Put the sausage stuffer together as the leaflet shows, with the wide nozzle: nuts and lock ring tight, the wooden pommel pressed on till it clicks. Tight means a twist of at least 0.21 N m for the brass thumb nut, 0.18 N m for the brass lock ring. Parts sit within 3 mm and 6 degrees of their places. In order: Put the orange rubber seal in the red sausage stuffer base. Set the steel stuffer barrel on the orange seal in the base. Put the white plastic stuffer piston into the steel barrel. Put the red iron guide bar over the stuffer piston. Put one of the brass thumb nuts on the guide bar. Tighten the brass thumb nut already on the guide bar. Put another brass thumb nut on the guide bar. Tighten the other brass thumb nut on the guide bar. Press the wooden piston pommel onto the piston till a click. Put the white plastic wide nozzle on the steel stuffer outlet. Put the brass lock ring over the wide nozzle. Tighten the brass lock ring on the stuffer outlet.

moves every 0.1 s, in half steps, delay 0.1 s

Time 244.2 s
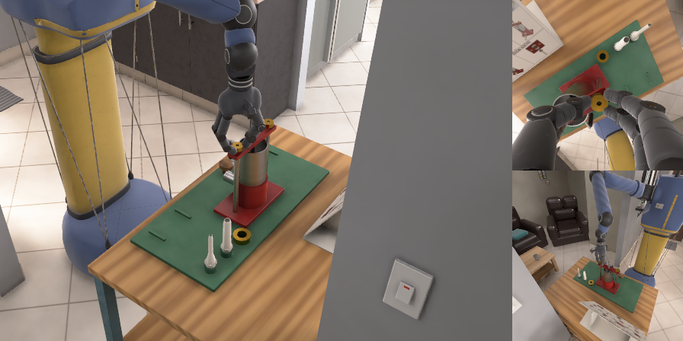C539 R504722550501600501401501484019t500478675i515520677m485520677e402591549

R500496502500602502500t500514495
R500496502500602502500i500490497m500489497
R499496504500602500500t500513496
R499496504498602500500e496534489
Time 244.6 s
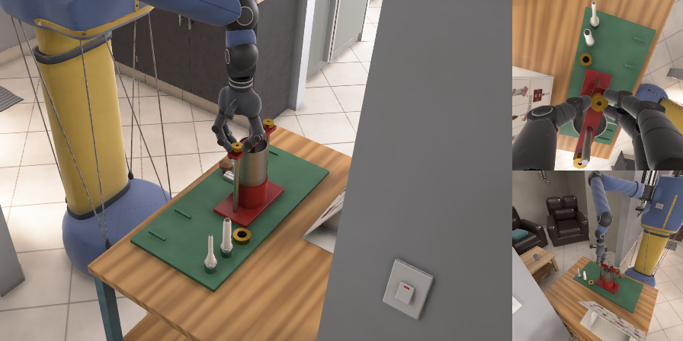C539 R504722549500600501417500556019t500479676i515520677m485521678e401597546

R499496504500602500500t500512496i500490497m500490497
R499496504500600500500t500510496i500492497m500491497
R499498504500600500500t500509496i500493497m500492497e500532492
R499498504500602502500t500508497i500494498m500493497
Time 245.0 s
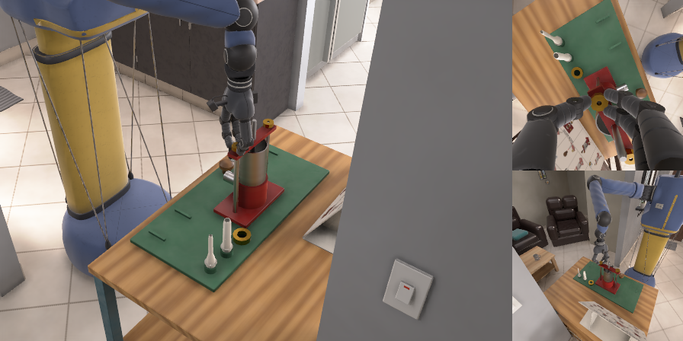C539 R504722549500600501477499597020t500478676i515520678m485521678e399603544

R499496504500602502500
R499496504500602500500t500509497i500493498e499528494
R499496504500600500500t500511496i500492497m500491497
R499496504500600500500
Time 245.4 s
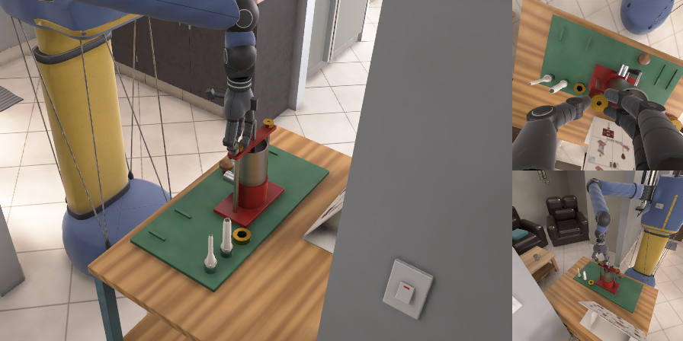C539 R503722549500600501549499587020t500478676i515520678m485521677e398609543

R501496504500598500500e501526496
R501496504500598500500
R501496504500598500500
R501496504500596500500e504522499
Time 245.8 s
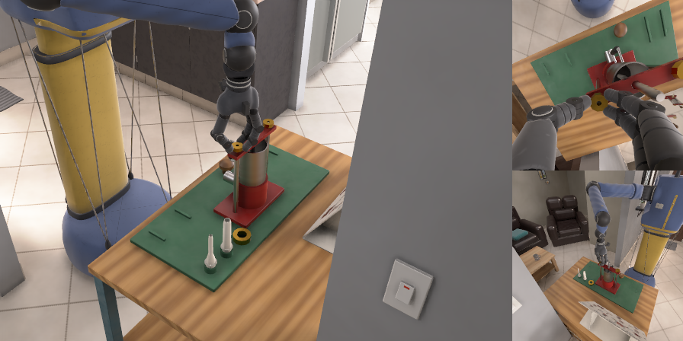C539 R503722549500600501594499533020t500478676i515520677m485520677e397614541

R501496504500598500500
R501496504500598500500
R501496504500598500500
R501496504500596502500e504520499
